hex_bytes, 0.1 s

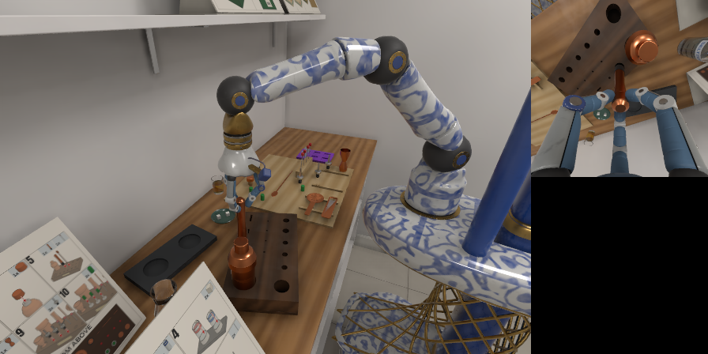R -64 385 558, -2 100 1, -98 -2 -17, 19, tips 0 -16 146, 16 9 146, -14 9 146. Base. Camera 616, -1 49 87, 100 1 0

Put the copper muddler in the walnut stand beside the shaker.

80780282A800800800F8E800800800800800800800800800800800800
